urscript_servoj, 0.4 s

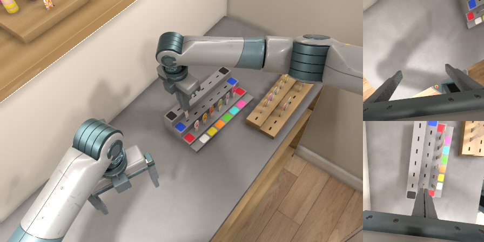R joints 65 -2 -71 57 55 -94 -53, 692 44 140, 2 -8 -100, -96 -29 0, 1. L joints 46 56 -52 125 70 -102 59, 471 315 213, 0 0 -100, 0 -100 0, 128. Torso joints 846. Base. Camera 123 288 952, 53 -21 -82, -47 -88 -8
servoj([1.1358, -0.0344, -1.2476, 0.9905, 0.9555, -1.6433, -0.9165]) # right
rq_move(253) # right
servoj([0.7963, 0.9837, -0.9066, 2.1885, 1.2287, -1.7807, 1.0287]) # left
rq_move(0) # left
set_torso([0.846])
set_base([0.000, 0.000, 0.0000])

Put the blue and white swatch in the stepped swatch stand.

servoj([1.0977, -0.0249, -1.2357, 0.9525, 0.9583, -1.5774, -0.9588]) # right
rq_move(255) # right
servoj([0.7964, 0.9828, -0.9071, 2.1884, 1.2283, -1.7813, 1.0293]) # left
set_base([0.000, 0.000, 0.0001])
